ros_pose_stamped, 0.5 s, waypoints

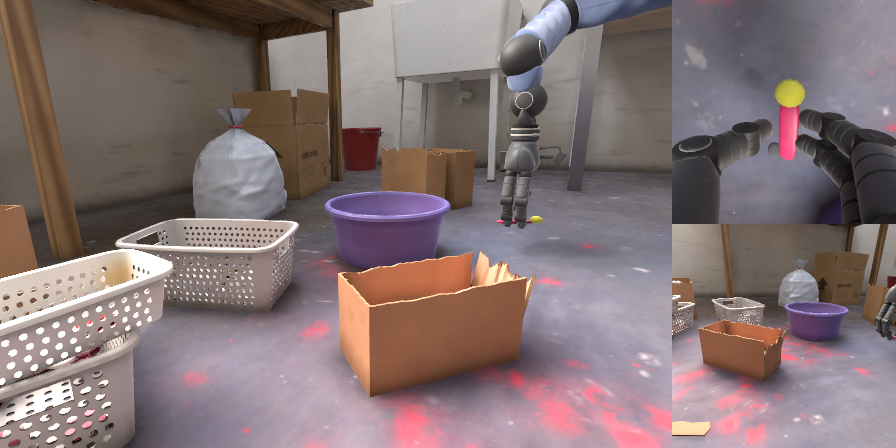R 500 -526 78, 0 0 -100, 75 66 0, 26, tips 0 -24 176, 15 25 178, -15 24 178. Camera 1135 235 309, -23 -94 -26, -97 25 -3
pose: {position: {x: 0.5005, y: -0.5256, z: 0.0780}, orientation: {x: -0.414, y: -0.910, z: 0.001, w: 0.000}}
gripper: {position: 0.0258}
thumb: {thumb_x: 0.0000, thumb_y: -0.0238, thumb_z: 0.1764}
index: {index_x: 0.0152, index_y: 0.0251, index_z: 0.1776}
middle: {middle_x: -0.0152, middle_y: 0.0238, middle_z: 0.1782}

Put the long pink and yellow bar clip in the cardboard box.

pose: {position: {x: 0.5166, y: -0.5121, z: 0.1947}, orientation: {x: -0.413, y: -0.911, z: 0.000, w: -0.001}}
gripper: {position: 0.0109}
thumb: {thumb_x: 0.0000, thumb_y: -0.0164, thumb_z: 0.1739}
index: {index_x: 0.0152, index_y: 0.0198, index_z: 0.1760}
middle: {middle_x: -0.0152, middle_y: 0.0175, middle_z: 0.1767}
